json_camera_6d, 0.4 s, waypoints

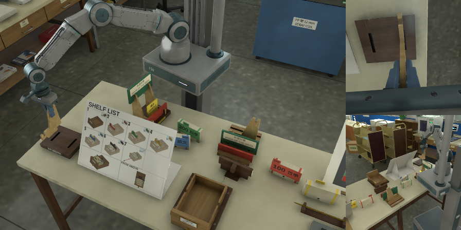R -546 -6 1484, 3 73 68, -89 -29 35, 9. Base. Camera 1930, -2 -72 -69
{"arm": {"position": [-0.546, -0.006, 1.484], "rotation": [-0.449, 0.621, -0.643, -0.893, -0.288, 0.346], "gripper": 0.009}, "base": [0.000, 0.000, 0.000]}

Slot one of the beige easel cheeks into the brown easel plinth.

{"arm": {"position": [-0.546, 0.008, 1.497], "rotation": [-0.449, 0.619, -0.644, -0.893, -0.289, 0.344], "gripper": 0.000}, "base": [0.000, 0.000, 0.000]}
